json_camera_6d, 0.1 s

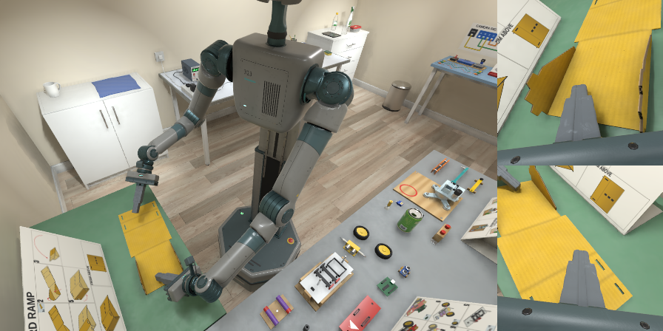R -494 196 1080, -14 97 -17, -99 -14 4, 0. L -337 422 935, -81 13 57, 52 -30 80, 0. Base. Camera 1774, 4 -74 -68
{"right": {"position": [-0.494, 0.196, 1.080], "rotation": [-0.020, -0.178, -0.984, -0.990, -0.137, 0.045], "gripper": 0.000}, "left": {"position": [-0.337, 0.422, 0.935], "rotation": [-0.273, -0.945, -0.181, 0.515, -0.303, 0.802], "gripper": 0.000}, "base": [0.000, 0.000, 0.000]}

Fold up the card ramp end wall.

{"right": {"position": [-0.535, 0.171, 1.136], "rotation": [-0.123, -0.227, -0.966, -0.950, -0.255, 0.181], "gripper": 0.000}, "left": {"position": [-0.337, 0.432, 0.946], "rotation": [-0.298, -0.940, -0.169, 0.521, -0.308, 0.796], "gripper": 0.000}, "base": [0.000, 0.000, 0.000]}
